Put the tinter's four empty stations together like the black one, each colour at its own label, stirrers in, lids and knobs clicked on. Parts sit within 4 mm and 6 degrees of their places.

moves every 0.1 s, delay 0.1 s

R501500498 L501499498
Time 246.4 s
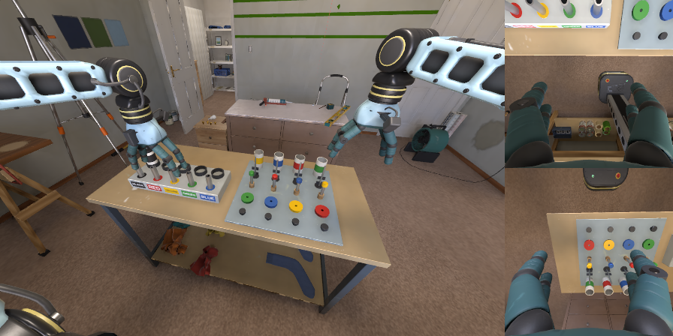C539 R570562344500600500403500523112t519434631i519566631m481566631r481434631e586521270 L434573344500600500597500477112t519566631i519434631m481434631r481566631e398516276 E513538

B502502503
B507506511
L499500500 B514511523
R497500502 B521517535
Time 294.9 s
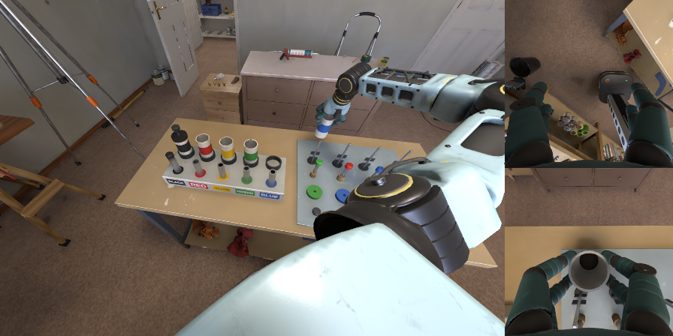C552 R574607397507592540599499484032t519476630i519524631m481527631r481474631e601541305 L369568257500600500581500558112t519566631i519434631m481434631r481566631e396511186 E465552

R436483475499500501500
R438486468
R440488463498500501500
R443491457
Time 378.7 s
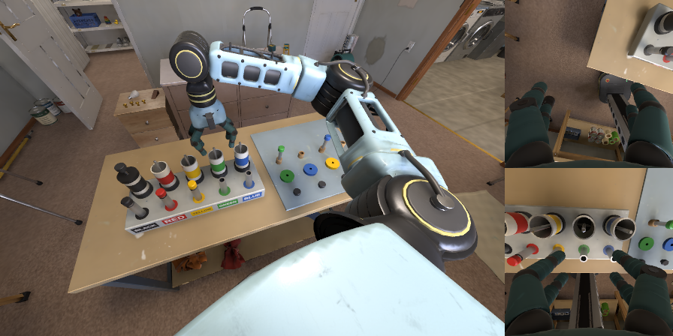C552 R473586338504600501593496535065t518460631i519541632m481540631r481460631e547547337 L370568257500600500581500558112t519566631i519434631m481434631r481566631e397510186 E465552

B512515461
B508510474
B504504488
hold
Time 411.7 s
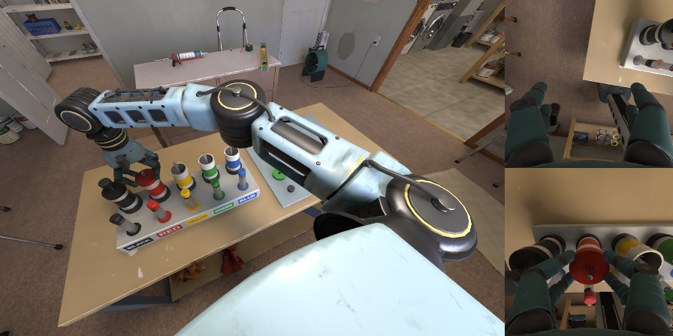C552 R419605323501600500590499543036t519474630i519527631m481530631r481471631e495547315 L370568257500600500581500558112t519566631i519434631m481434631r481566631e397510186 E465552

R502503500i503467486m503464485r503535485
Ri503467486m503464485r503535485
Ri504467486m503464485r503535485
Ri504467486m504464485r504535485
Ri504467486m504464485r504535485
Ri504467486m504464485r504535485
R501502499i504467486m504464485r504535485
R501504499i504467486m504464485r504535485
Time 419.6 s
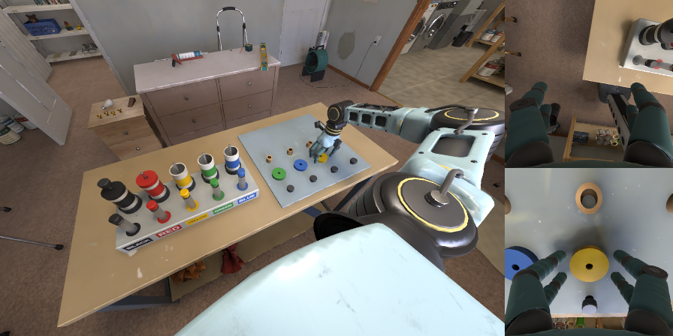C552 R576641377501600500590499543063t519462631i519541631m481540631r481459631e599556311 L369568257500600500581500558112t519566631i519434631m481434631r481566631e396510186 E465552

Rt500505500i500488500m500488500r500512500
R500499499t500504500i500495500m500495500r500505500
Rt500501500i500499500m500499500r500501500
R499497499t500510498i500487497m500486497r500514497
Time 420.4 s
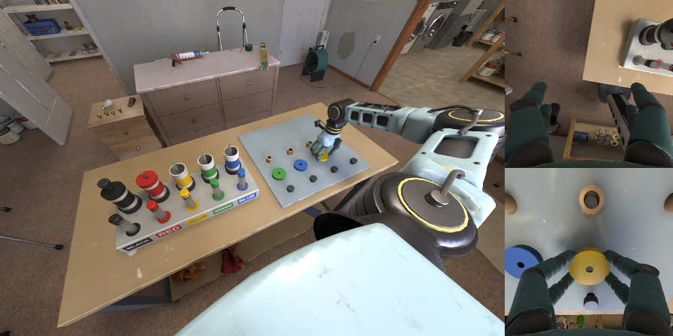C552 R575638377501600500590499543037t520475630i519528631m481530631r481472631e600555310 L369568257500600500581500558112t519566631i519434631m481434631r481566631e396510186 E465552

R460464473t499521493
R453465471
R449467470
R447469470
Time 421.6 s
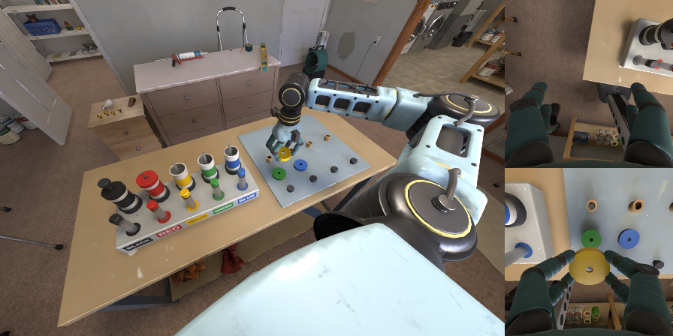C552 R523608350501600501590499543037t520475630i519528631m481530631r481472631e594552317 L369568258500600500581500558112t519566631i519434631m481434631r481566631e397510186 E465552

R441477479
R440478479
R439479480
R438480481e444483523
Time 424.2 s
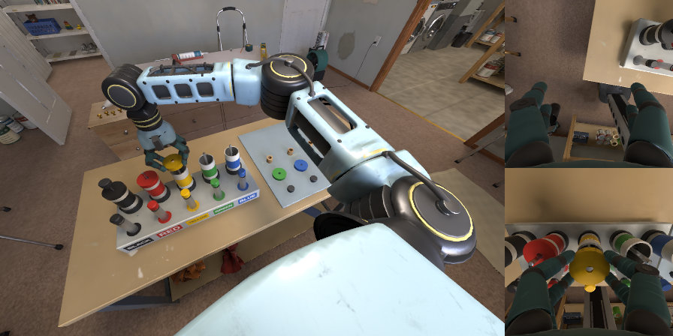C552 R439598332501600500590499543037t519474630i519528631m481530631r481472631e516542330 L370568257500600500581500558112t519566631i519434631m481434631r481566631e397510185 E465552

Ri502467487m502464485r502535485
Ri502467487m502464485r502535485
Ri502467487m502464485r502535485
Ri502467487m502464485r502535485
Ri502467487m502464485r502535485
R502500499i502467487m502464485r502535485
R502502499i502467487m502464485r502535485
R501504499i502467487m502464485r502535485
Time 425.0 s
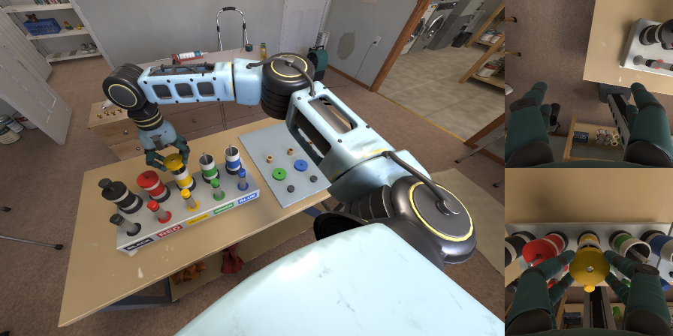C552 R440598332501600500590499543037t519474630i519528631m481530631r481472631e516541330 L370568257500600500581500558112t519566631i519434631m481434631r481566631e397510185 E465552

R501506500i502467487m502464485r502535485
R501507500i502467487m502464485r502535485
R502507500i502467487m502464485r502535485
R502507500i502467487m502464485r502535485
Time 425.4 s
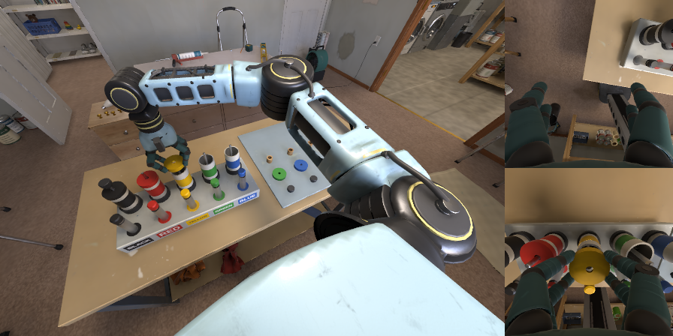C552 R440599332501600500590499543037t519474630i519528631m481530631r481472631e516542330 L370568257500600500581500558112t519566631i519434631m481434631r481566631e397510185 E465552

R502506500i502467487m502464485r502535485
R502506500i502467487m502464485r502535485
R502506500i502467487m502464485r502535485
R502507500i502467487m502464485r502535485
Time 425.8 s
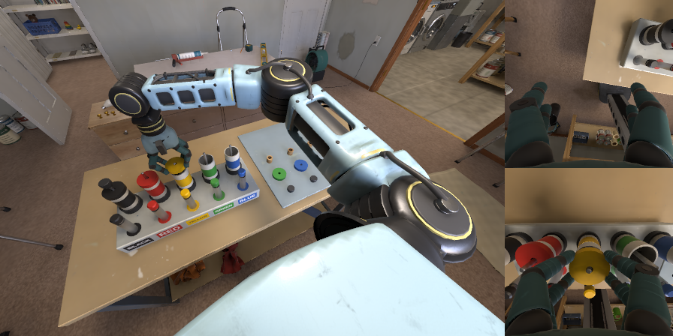C552 R440602332501600500590499543037t519474630i519528631m481530631r481472631e516544330 L370568257500600500581500558112t519566631i519434631m481434631r481566631e397510185 E465552

R502507500i502467487m502464485r502535485
R502507500i502467487m502464485r502535485
R501507500i502467487m502464485r502535485
R501507499i502467487m502464485r502535485
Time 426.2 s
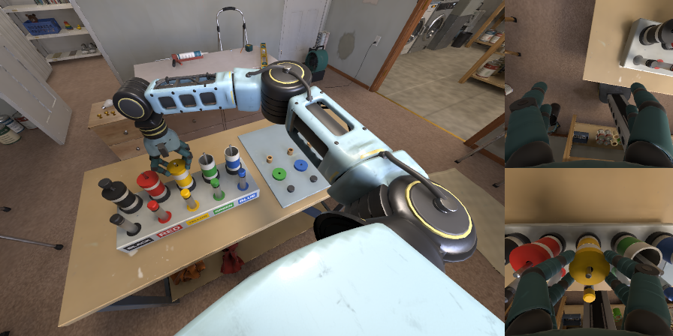C552 R440604332501600500590499543037t519474630i519528631m481530631r481472631e516545330 L370568257500600500581500558112t519566631i519434631m481434631r481566631e397510185 E465552

R501506499i502467487m502464485r502535485
Ri502467487m502464485r502535485
R502501500i502467487m502464485r502535485
Ri502467487m502464485r502535485
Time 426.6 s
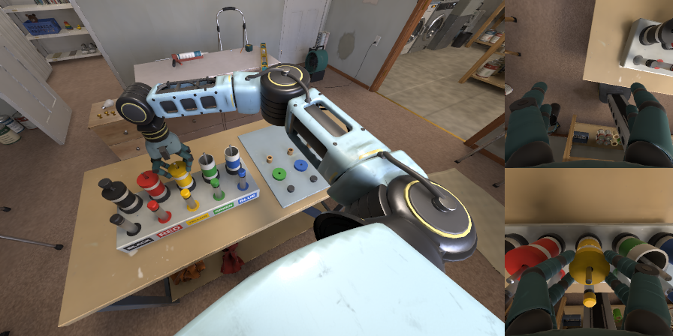C552 R440607332501600500590499543037t519474630i519528631m481530631r481472631e516546330 L370568257500600500581500558112t519566631i519434631m481434631r481566631e397510185 E465552

Rt498520494i502467487m502464485r502535485
Ri502467487m502464485r502535485
Ri503467487m502464485r502535485
R501501499t499521493i503467487m502464484r502535484
R501503499i503467487m502464484r502535484
R502505500i503467487m503464484r503535484
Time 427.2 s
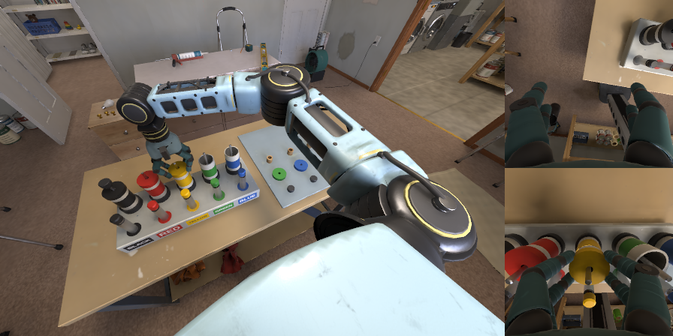C552 R440607332501600500590499543037t519474630i519527631m481530631r481472631e516546330 L370568257500600500581500558112t519566631i519434631m481434631r481566631e397510185 E465552

R502507500i503467487m503464485r503535485
R502509500i503467487m503464485r503535485
R502511500i503467487m503464485r503535485
R502513500i503467487m503464485r503535485
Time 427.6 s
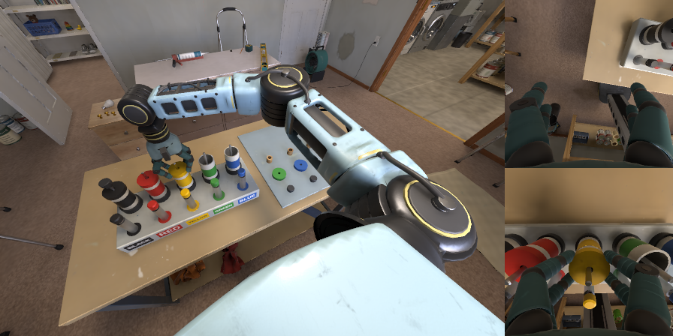C552 R439608333501600500590499543037t519474630i519527631m481530631r481472631e515547331 L370568257500600500581500558112t519566631i519434631m481434631r481566631e397510186 E465552

R501515500
R502516500e497503499
R501500501
hold
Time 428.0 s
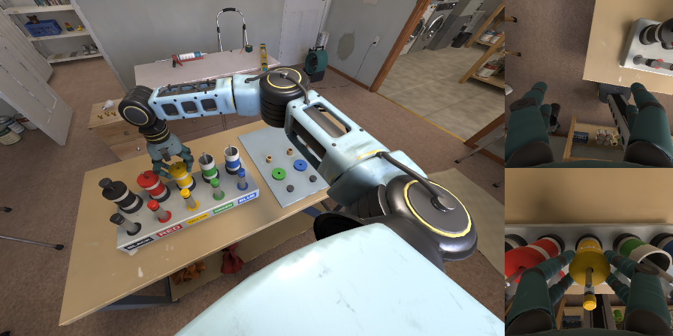C552 R439608333500600501590499543037t519475630i519528631m481530630r481472630e515547331 L369568258500600500581500558112t519566631i519434631m481434631r481566631e396510187 E465552

hold
hold
hold
R502501499
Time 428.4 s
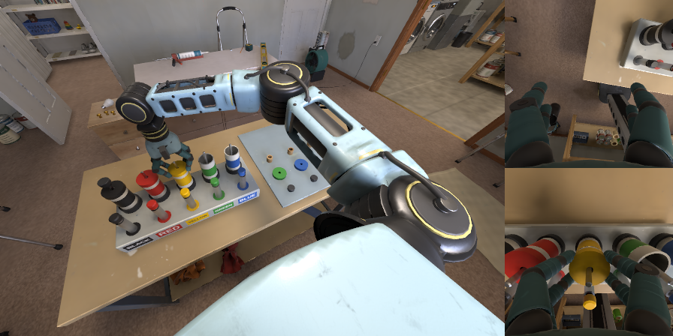C552 R439607333501600500590499543037t519475630i519528631m481530630r481472630e515545330 L370567257500600500581500558112t519566631i519434631m481434631r481566631e397510186 E465552

R502501499t499512496i500480494m500479494r500520494e499506501
R502500499t500501500i500498500m500498500r500502500e500505501
Rt500498500i500502500m500502500r500498500
R502499500t500497500i500503500m500504500r500497500
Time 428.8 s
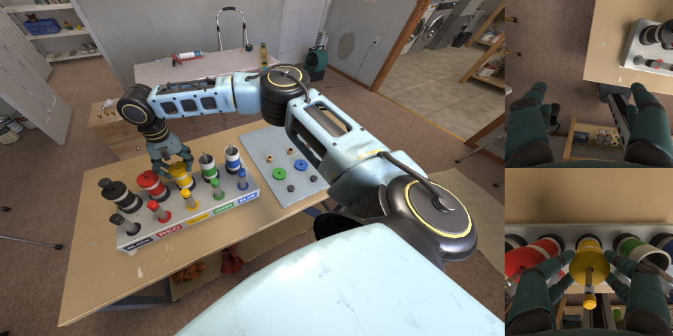C552 R440608332501600500590499543039t520474630i519529631m481531630r481471630e516547330 L370568257500600500581500558112t519566631i519434631m481434631r481566631e397510186 E465552

Rt500490500i500509500m500508500r500492500
R502498500t499475501i500523500m500523500r500477500
R502492499m500518500r500479500
R502480499t499488500i500513500m500510500r500487500
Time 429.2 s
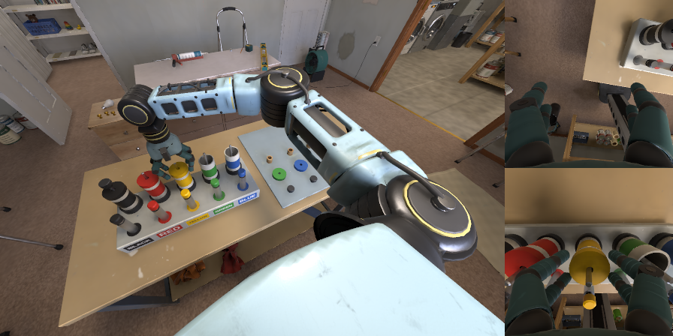C552 R440608332501600500590499543061t520461631i519539631m481541631r481461631e516547330 L370568257500600500581500558112t519566631i519434631m481434631r481566631e397510185 E465552

R504467500r500496500
R510458502
R522458504
R539464509e535483510
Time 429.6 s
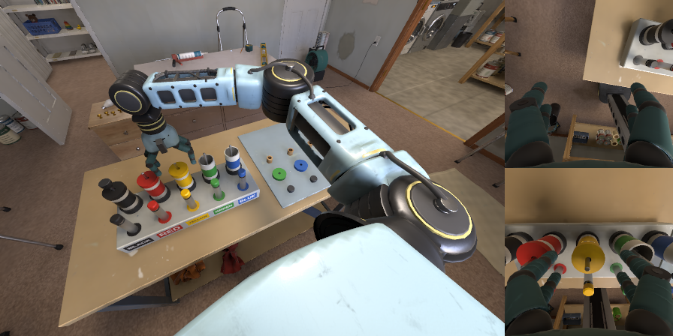C552 R441599332501600500590499543086t519449631i519551631m481551631r481448631e517543331 L370568257500600500581500558112t519566631i519434631m481434631r481566631e397510185 E465552

R553474512e548488513
R562484515i500499500e557492512
R566492515
R567499515
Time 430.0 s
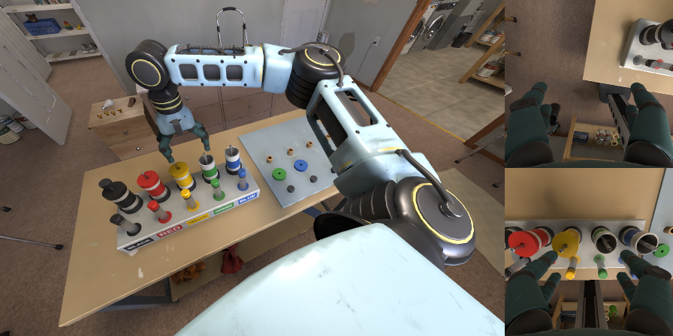C552 R456588336500600501590500543086t519449631i519551631m481551631r481448631e532538335 L370568257500600500581500558112t519566631i519434631m481434631r481566631e397510185 E465552

R566504515
R566508515
R566512515
R565516514
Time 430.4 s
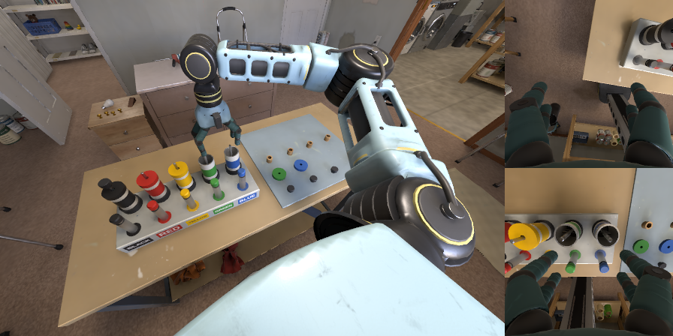C552 R477588342500600501590500543086t519449631i519551631m481551631r481448631e554540336 L370568257500600500581500558112t519566631i519434631m481434631r481566631e397510185 E465552

R564520514
R562524514e551513481
R560529513
R556534512
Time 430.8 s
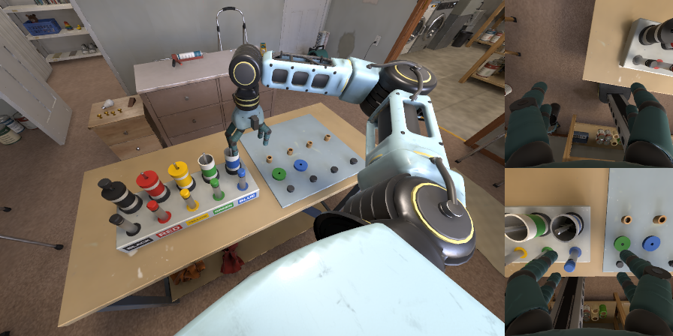C552 R496593346500600500590500543086t519449631i519551631m481551631r481448631e574545331 L370568257500600500581500558112t519566631i519434631m481434631r481566631e397510185 E465552

R552540511
R547545511
R540551509
R533556507
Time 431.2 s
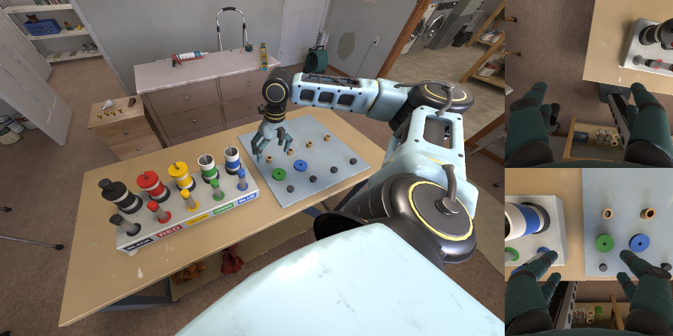C552 R517608351500600500590500543086t519449631i519551631m481551631r481448631e588551322 L369568257500600500581500558112t519566631i519434631m481434631r481566631e396510186 E465552

R525557505
R517555503
R510547501
R505536500
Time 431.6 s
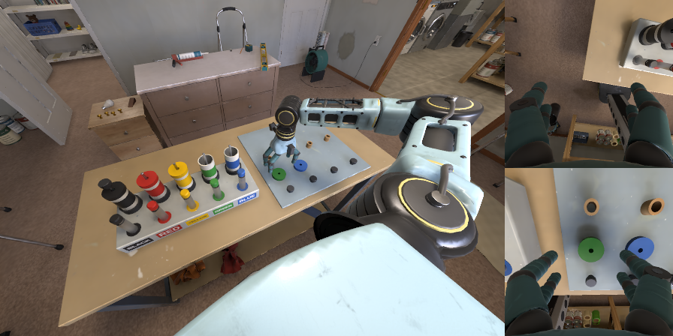C552 R526628354501600499590499543086t519449631i519551631m481551631r481448631e592554319 L369568257500600500581500558112t519566631i519434631m481434631r481566631e396510186 E465552

R502523499
R501511499
hold
hold
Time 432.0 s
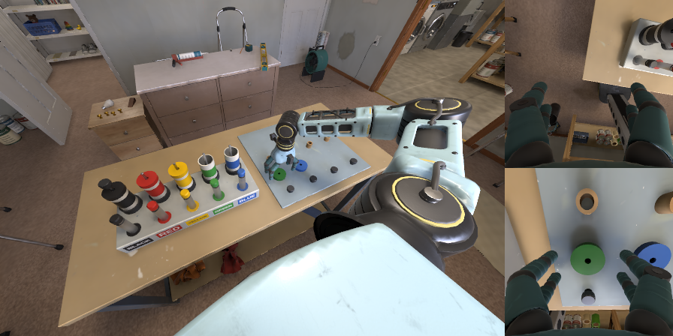C552 R528638354501600500590499543086t519449631i519551631m481551631r481448631e591556320 L369568257500600500581500558112t519566631i519434631m481434631r481566631e397510186 E465552

R500500499
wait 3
R500499499
R499499498
hold
hold
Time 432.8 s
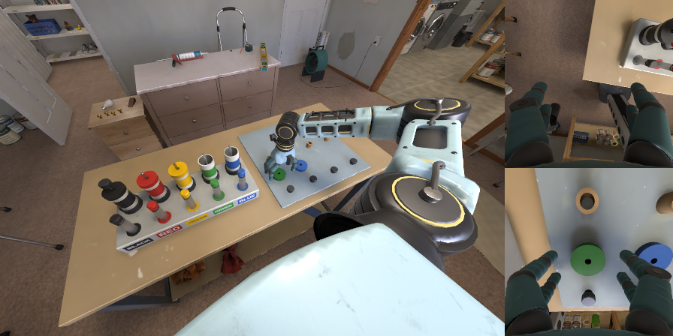C552 R527638354501600500590499543086t519449631i519551631m481551631r481448631e590556320 L369568257500600500581500558112t519566631i519434631m481434631r481566631e397510186 E465552

hold
R500506499t500505500i500496500m500495500r500505500
R500512499t500512500i500489500m500488500r500512500
R500514499t500512500i500489500m500488500r500512500
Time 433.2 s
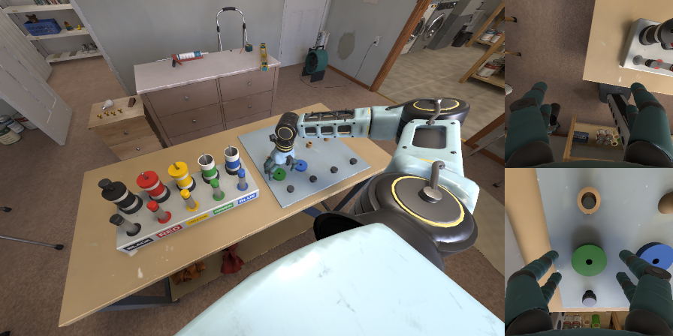C552 R527639354501600500590499543081t519452631i519549631m481549631r481451631e590556320 L369568257500600500581500558112t519566631i519434631m481434631r481566631e397510186 E465552

R500512499t500512500i500489500m500488500r500512500
R500507499t500512500i500489500m500488500r500512500
Rt500512500i500489500m500488500r500512500
Rt500505500i500489500m500494500r500510500
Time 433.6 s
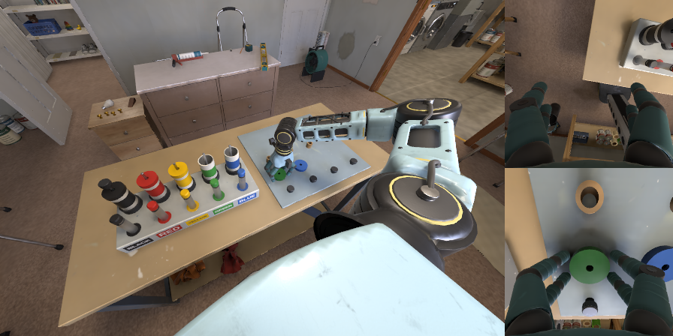C552 R527643354501600500590499543051t519468631i519535631m481534631r481466631e589557321 L369568257500600500581500558112t519566631i519434631m481434631r481566631e397510186 E465552

Rt500499500i500495500m500500499r500505500
Rt500504499i500494499m500493499r500506499
R501497499t500515497i500481495m500479495r500520495
R500484499t500523493i500468488m500467489r500532488
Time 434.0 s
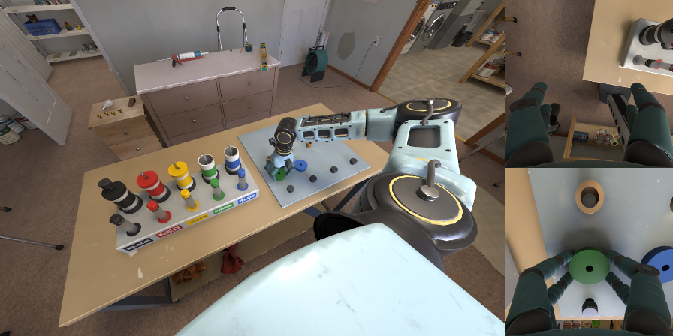C552 R527643354501600500590499543043t519471631i519530632m481532631r481470631e589557321 L369568257500600500581500558112t519566631i519434631m481434631r481566631e397510186 E465552

R499468497t500524491i500465485m500463485r500536484
R494452493t499522492i500466486m500463485r500535485
R488443488
R480440482m500464486
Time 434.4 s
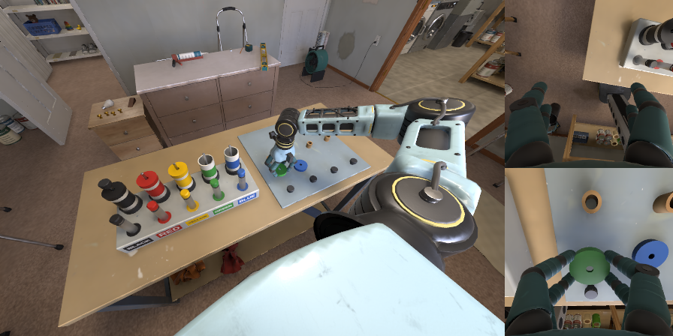C552 R526632352501600500590499543037t520475630i519528631m481530631r481472631e591556319 L369568257500600500581500558112t519566631i519434631m481434631r481566631e396510186 E465552

R472441479
R463446478e481487516 Le500500502
R457450478
R451455480
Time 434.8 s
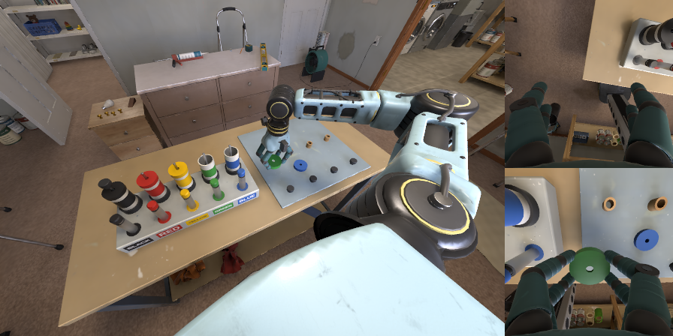C552 R516612346501600501590499543037t520475630i519528631m481530631r481472631e589553321 L369568258500600500581500558112t519566631i519434631m481434631r481566631e396510186 E465552

R447460482
R443465485
R440469489e444480523
R437473493
